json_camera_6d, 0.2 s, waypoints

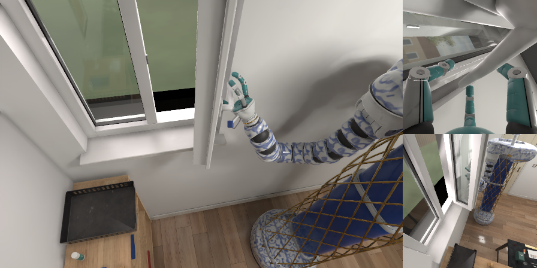R 93 -179 812, -54 -74 -39, 81 -33 -49, 66, tips 0 -41 147, 36 20 147, -36 21 147. Camera 2325, 4 -56 -83
{"arm": {"position": [0.093, -0.179, 0.812], "rotation": [-0.237, 0.581, -0.779, 0.806, -0.329, -0.491], "gripper": 0.066, "thumb": [0.000, -0.041, 0.147], "index": [0.036, 0.020, 0.147], "middle": [-0.036, 0.021, 0.147]}}

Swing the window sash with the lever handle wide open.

{"arm": {"position": [0.099, -0.173, 0.815], "rotation": [-0.222, 0.589, -0.777, 0.822, -0.316, -0.474], "gripper": 0.067, "thumb": [0.000, -0.041, 0.146], "index": [0.036, 0.021, 0.146], "middle": [-0.037, 0.021, 0.147]}}
